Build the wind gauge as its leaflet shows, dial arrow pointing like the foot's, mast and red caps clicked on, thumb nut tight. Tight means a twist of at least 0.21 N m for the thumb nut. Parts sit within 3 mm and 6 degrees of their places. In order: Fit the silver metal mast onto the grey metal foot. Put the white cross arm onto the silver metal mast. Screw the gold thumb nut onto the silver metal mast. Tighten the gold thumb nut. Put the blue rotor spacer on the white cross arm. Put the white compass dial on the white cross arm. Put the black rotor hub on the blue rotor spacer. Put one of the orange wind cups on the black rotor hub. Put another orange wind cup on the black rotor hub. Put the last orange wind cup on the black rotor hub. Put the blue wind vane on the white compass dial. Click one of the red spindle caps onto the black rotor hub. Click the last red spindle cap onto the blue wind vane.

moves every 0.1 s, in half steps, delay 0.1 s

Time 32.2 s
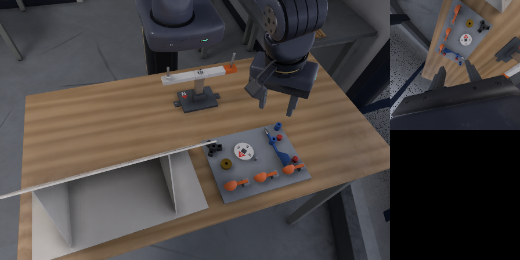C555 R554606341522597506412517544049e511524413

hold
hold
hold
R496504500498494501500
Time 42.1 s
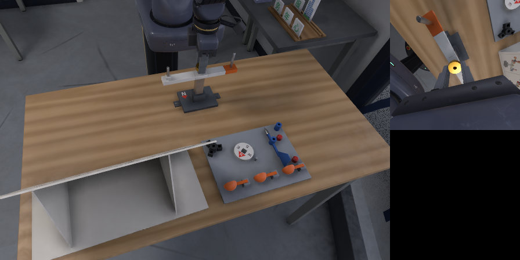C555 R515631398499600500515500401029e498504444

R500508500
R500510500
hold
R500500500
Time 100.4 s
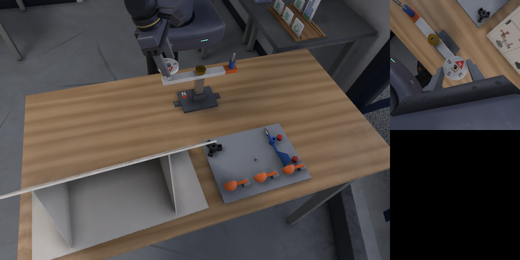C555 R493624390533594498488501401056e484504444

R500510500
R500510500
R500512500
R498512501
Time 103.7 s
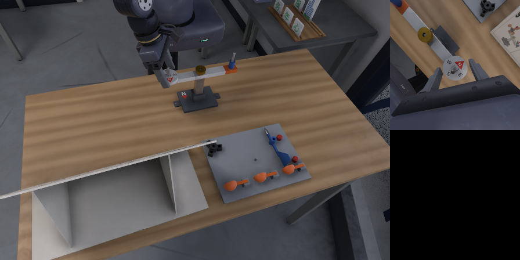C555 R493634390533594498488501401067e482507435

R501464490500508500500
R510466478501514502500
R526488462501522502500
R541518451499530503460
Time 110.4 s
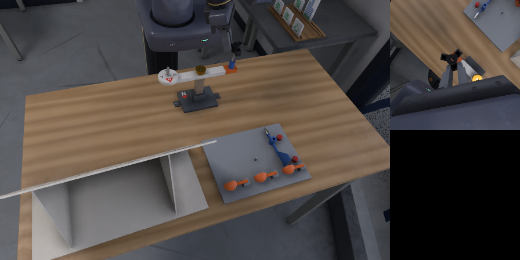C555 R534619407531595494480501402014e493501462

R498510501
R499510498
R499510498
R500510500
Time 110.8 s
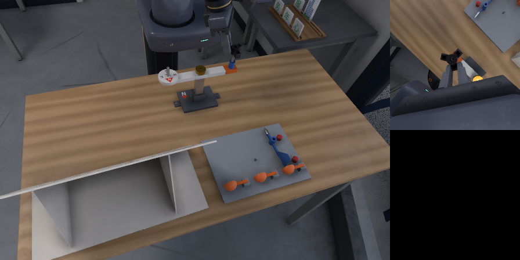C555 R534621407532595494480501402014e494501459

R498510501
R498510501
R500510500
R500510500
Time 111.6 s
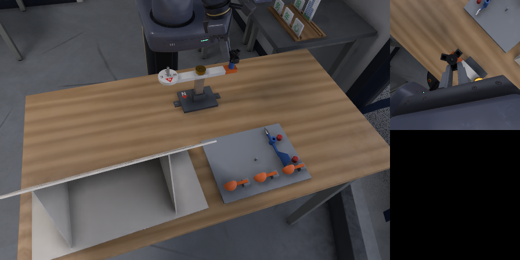C555 R534626407532595494480501402014e496502455

R498510501
R498510501
R498508501
R500504500
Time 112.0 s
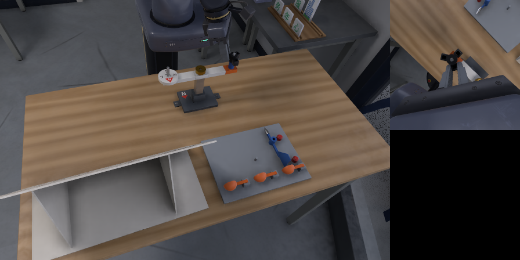C555 R534628407532595494480501402014e497502453

hold
hold
R498502501500500500510
hold
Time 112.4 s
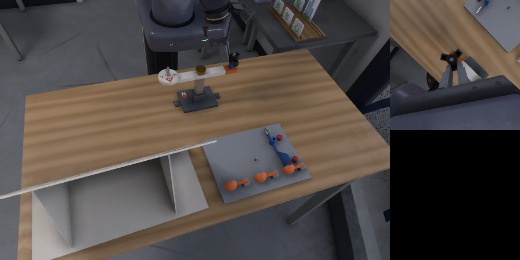C555 R534628407532595494480501402015e497502452

R499500498
hold
hold
hold
R496484500500500500505
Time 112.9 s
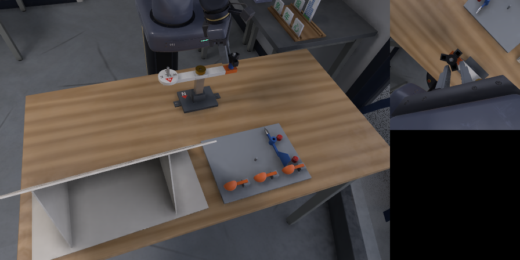C555 R534628407532595494480501402024e497502452

R493466500500502500500
R493452492503508501500
R494450482507516500500
R496472470510526501500
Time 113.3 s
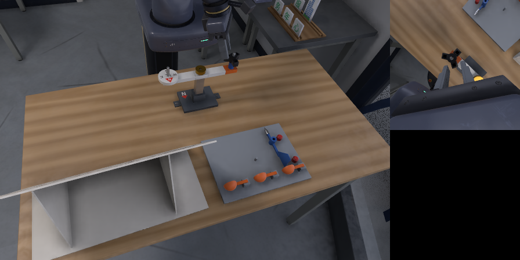C555 R533622406531595494478501402029e494501458

R500496461512534500500
R504512456513536502500
R506516455511536503500
R506516455511538503500
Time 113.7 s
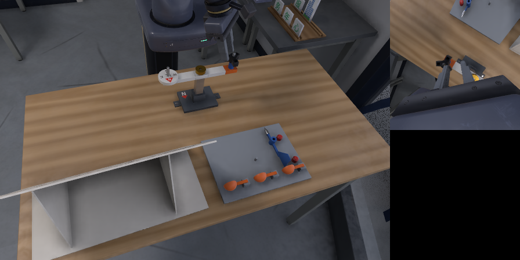C555 R533620398529596495456509410029e496502454

R505516458511538503500
R505516458511538503500
R507516457510538501500
R504516456510536501500
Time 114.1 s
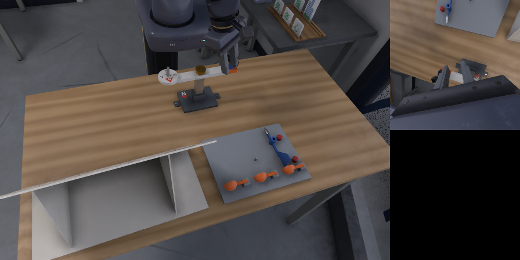C555 R535623389525597496433515428029e499504444

R504516456508536502500
R506516455508538502500
R505516458508538502493
R504516456509538504500
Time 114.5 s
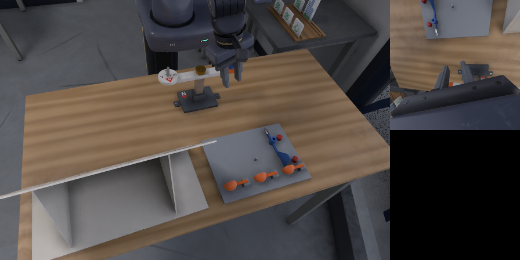C555 R536627379523597496415518450029e503508434

R505516458509538504500
R505516458508538502500
R505516458508538502500
R505516458508538502500
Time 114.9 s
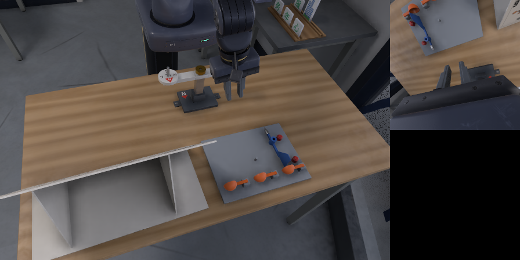C555 R538631369519598497404518477022e506513426

R505516458506538503500
R505514458506538503500
R504514456506538503500
R505516458506538503500
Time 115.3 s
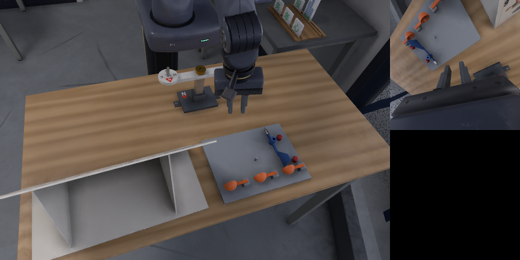C555 R539634360516599498402516507022e508519418

R505516458505538504500
R505516458505538504500
R505516458504538502500
R505516458504538502500
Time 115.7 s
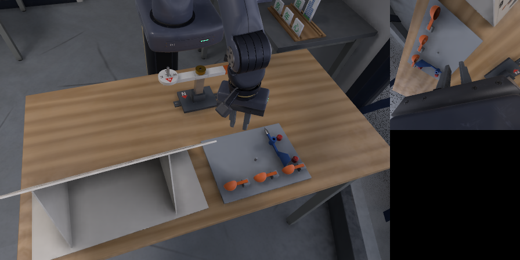C555 R541638350512599499407512535022e511525411

R505514458505538504500
R505514458505538504500
R505516458504538502500
R505516458504538502500
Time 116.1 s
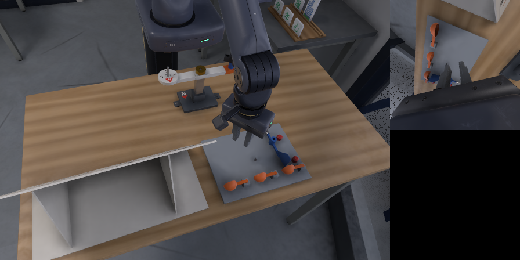C555 R542641341509600500421507561022e513533404

R505514458505538504500
R505514458503540505500
R504514459502538503500
R505514458502538503500
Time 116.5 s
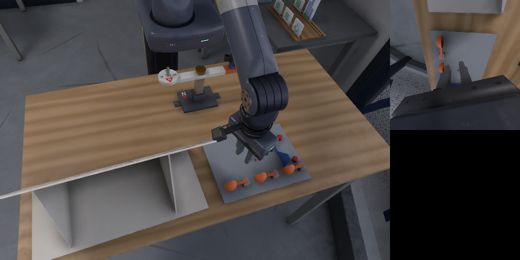C555 R544645331506600501442503581022e515542397

R505514460500536504500
R503512470500530504500
R502506480501520502500
R500502488
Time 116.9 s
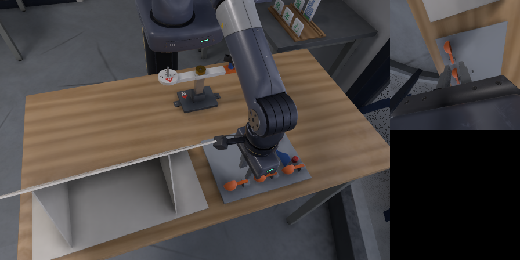C555 R545648323503600501465500594022e517551392

hold
hold
hold
R498514501497500499500
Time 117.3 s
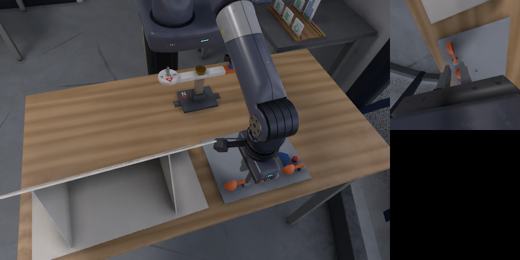C555 R545649321503600502468499595022e517553391

R498528501
R499538503
R500540500499500498494
R501534502
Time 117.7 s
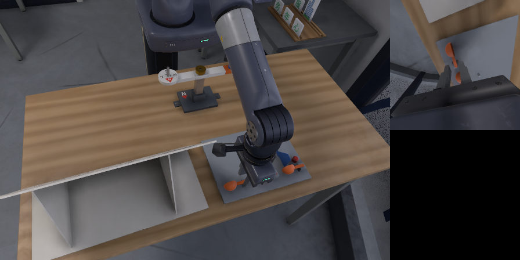C555 R545655321503600501468500595022e518555390

R498524501
R499514503
R498504501
hold
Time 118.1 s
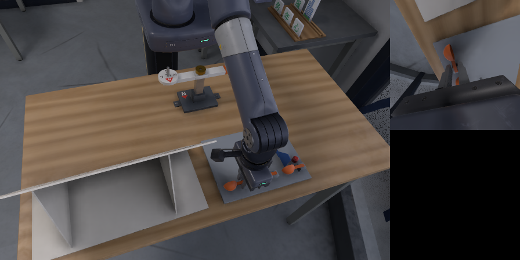C555 R545660321504600500468501595016e518559389

R498498501498500501484
hold
hold
hold
hold
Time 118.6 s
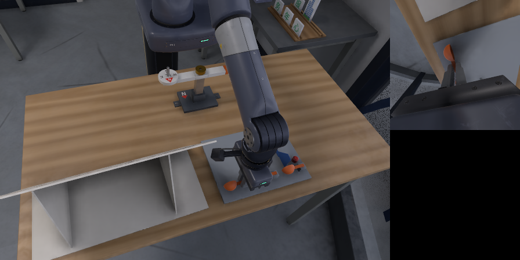C555 R545660321503600500468501595007e518558389

hold
R498492501
R498482501
R498464504500502500500
R499448510
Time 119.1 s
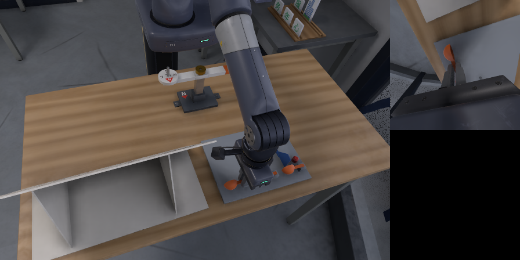C555 R545657321503600500469501595007e518557390

R495438531500504500500
R492438553500508500500
R488444574501512502500
R486452591503516501500
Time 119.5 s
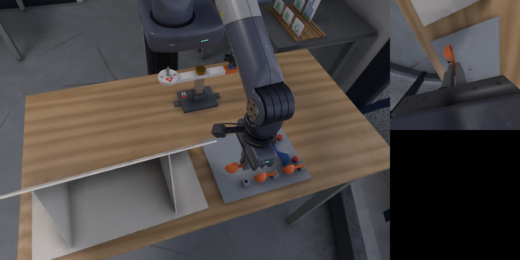C555 R544645329503600499473502596007e517545395

R484458600503518501500
R484460600501518502500
R484460600501516502500
R482460601503516501500
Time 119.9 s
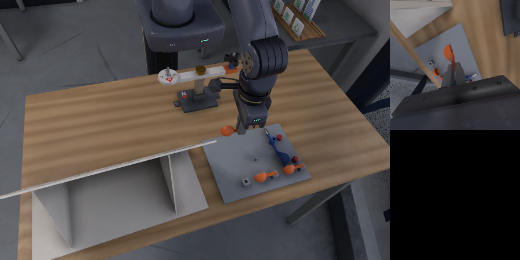C555 R541636350502600499486501599007e514527409

R482460601503518501500
R485458601501518502500
R485460601501516502500
R484460600503516501500
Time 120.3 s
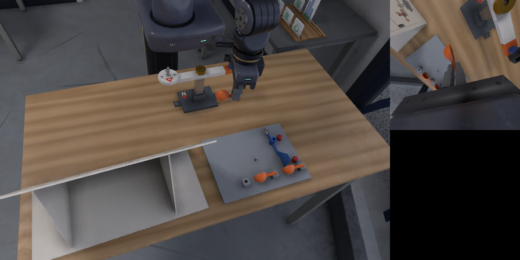C555 R537628372501600499499501600007e510514426

R483460598503518501500
R484460600501518502500
R484464600500516500500
R486472591502516499500
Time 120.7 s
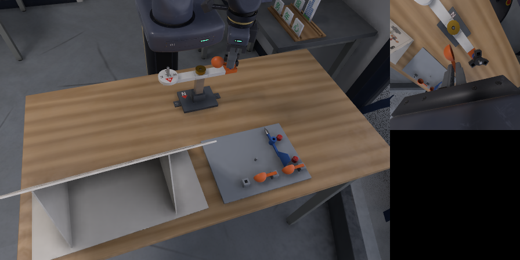C555 R534619394500600499512501599007e503505445

R489490569503512501500
R493508548501508502500
R495516524
R498512508
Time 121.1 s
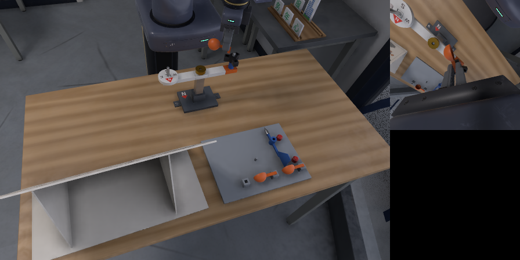C555 R532619407500600500519500598007e498501457

R500506500
hold
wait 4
R499500498
hold
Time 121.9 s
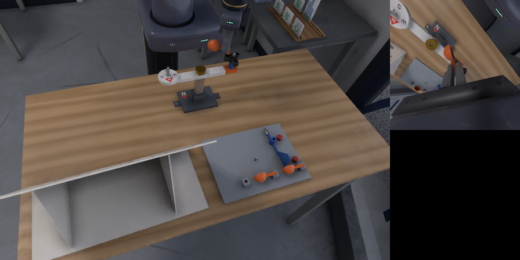C555 R532620407500600500519500598007e499502456

hold
hold
R497500499502500499500
R496504500503500498500
R497508502504500500500
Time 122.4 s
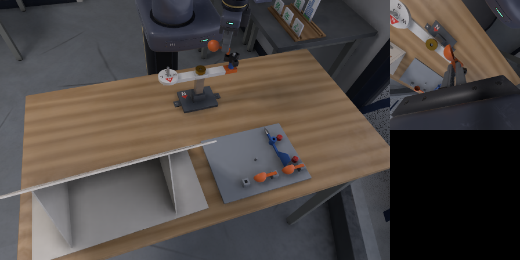C555 R531620407500600501519499598007e499502456

R498510501
R500510500
R498510501
R498510501
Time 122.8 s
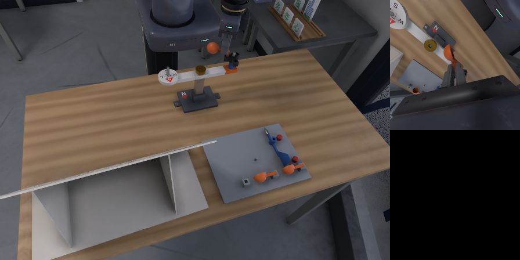C555 R531622407500600502519498598007e500502454

R497510499
R497510499
R500510500
R500508500
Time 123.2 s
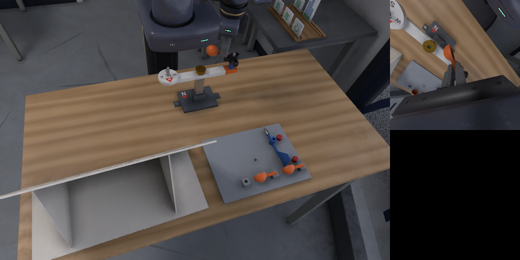C555 R531625407500600502519498598007e501503452

hold
hold
hold
R498500501500500500510
hold
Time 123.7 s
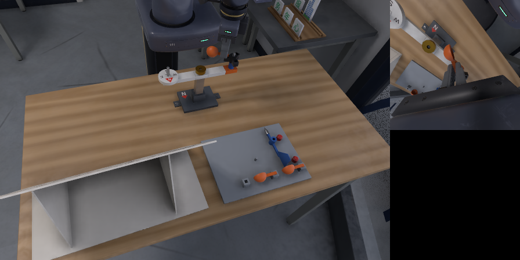C555 R531625407500600502519498598007e501503451

hold
hold
hold
hold
R499484498500500500505
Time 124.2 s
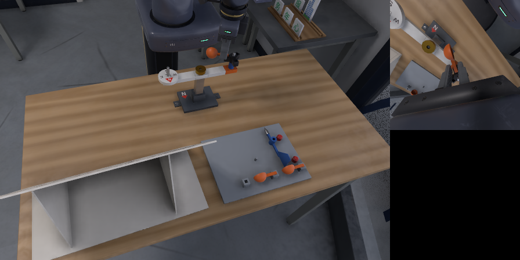C555 R531625407500600502519498598017e501503451

R501468495500498500500
R507458480499496498500
R516462460499492498500
R527486435500488500500
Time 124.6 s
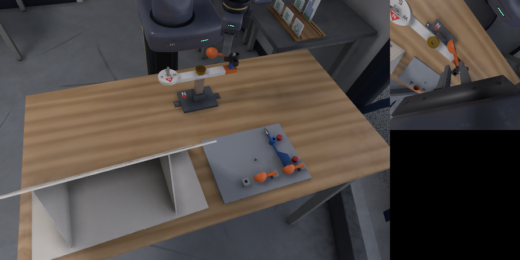C555 R533619404501600502517498599022e499502454

R535516417500486500500
R536536407500484500500
R536540407499484498500
R539542408499484498500
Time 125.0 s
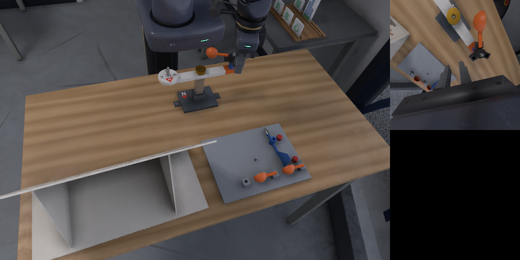C555 R540622386501600502506498600022e507506441

R541542407499482498500
R540544405497482499500
R536542407497484499500
R538542406497484499500
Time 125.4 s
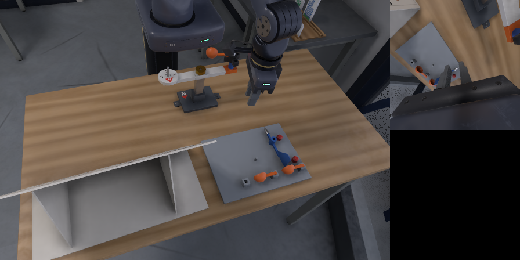C555 R549632366501600502493498600022e516517423

R539540408497484499500
R539542408499484498500
R537540409499484498500
R536540412497484499500
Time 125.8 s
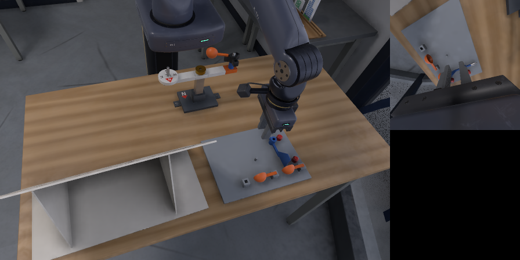C555 R558641346501600502481498598022e523533408

R536538414497484499500
R528530433497486499500
R518520455499492498500
R508508479499496498500
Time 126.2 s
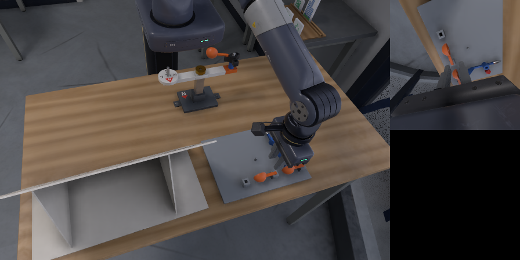C555 R565648329501600501471499596022e528552396

hold
hold
R498498501
R500500500
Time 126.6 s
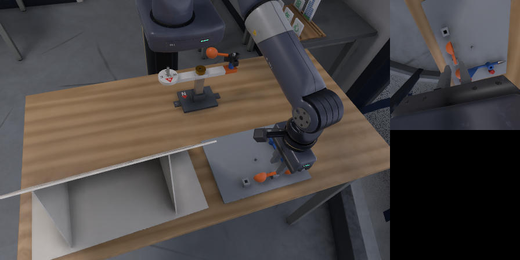C555 R566649328501600501470499595022e529556395

R500512500497500499500
R498526501496500498500
R498536501496500498500
R498540501497500499494
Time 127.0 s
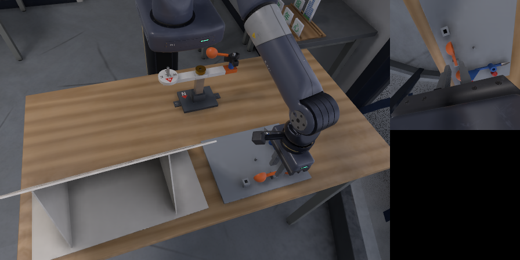C555 R566653328502600500470501595022e529557394

R498534501
R498524501
R498512501
hold
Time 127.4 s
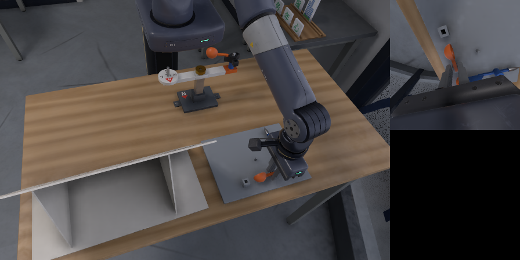C555 R566660328502600499470502595016e530561393

hold
R498500501500500500484
hold
hold
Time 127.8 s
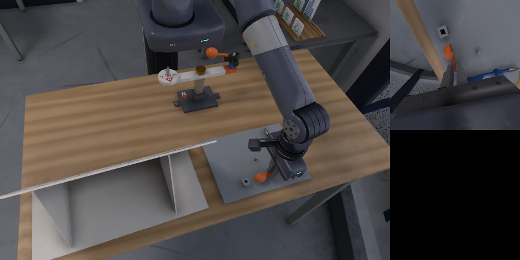C555 R566660328502600499470501595008e530561393

hold
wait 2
R497492499
R498482501
R497462502
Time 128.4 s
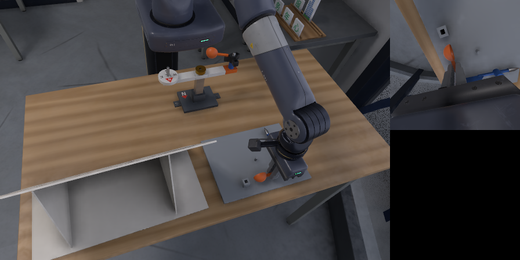C555 R566660328502600499470501595007e530561393

R495446507499496498500
R492438521500486500500
R487440538500476500500
R483450550500470500500
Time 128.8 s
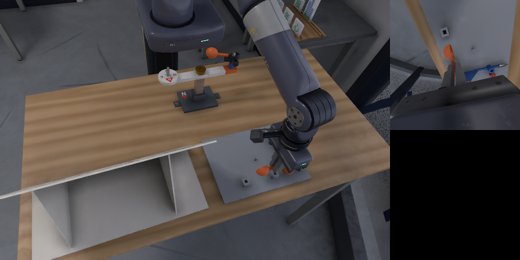C555 R565650329502600499465502594007e528553396

R478462557500464500500
R477468560500462500500
R479470559500464500500
R479472559500464500500
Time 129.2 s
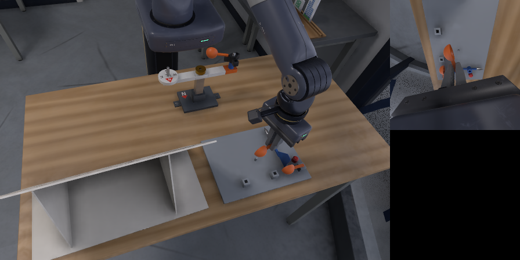C555 R561641341503600499443503582007e525538404

R480470560500462500500
R480470560500462500500
R479472559498462501500
R477472560498462501500
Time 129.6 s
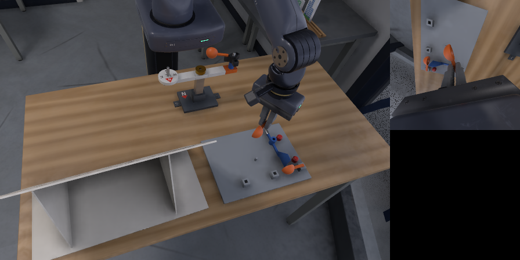C555 R557635354504600499422503563007e521527413

R477470560500464500500
R477470560500464500500
R479470559500462500500
R480470560500462500500
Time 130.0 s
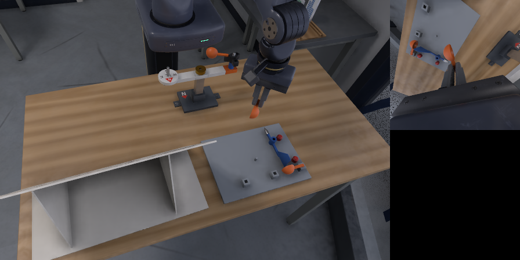C555 R552629366504600499408504539007e517518423

R478470561500464500500
R478472561498462501500
R479472559498462501500
R478472557500464500500
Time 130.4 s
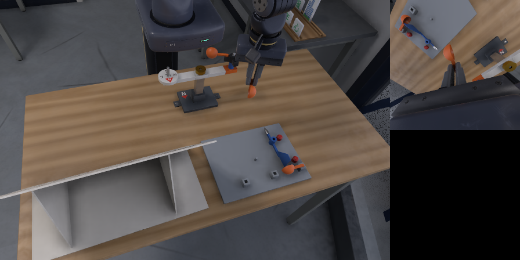C555 R548623379504600499401504511007e511510434

R477470560500464500500
R479474559500464500500
R479480556498464501500
R484498544498472501500
